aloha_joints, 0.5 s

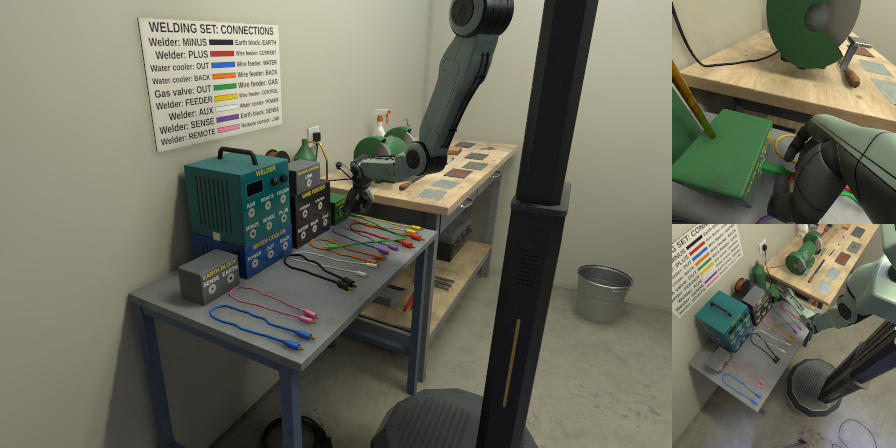R joints 31 16 63 -21 -53 87, 584 -345 849, 43 12 -89, -17 -96 -21, 15, tips 22 33 128, 23 80 131, 8 52 89, -13 48 82. Torso joints 836. Base. Camera -163 1213 1480, 43 -83 -37, -89 -46 0
[0.549, 0.284, 1.105, -0.362, -0.923, 1.527, 0.13, 0.022, 0.033, 0.128, 0.023, 0.080, 0.131, 0.008, 0.052, 0.089, -0.013, 0.048, 0.082, 0.836, 0.000, 0.000, 0.000]

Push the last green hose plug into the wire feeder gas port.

[0.540, 0.102, 1.590, -0.298, -1.194, 1.387, 0.13, 0.022, 0.032, 0.129, 0.023, 0.080, 0.131, 0.008, 0.053, 0.089, -0.013, 0.048, 0.080, 0.836, 0.000, 0.000, 0.000]
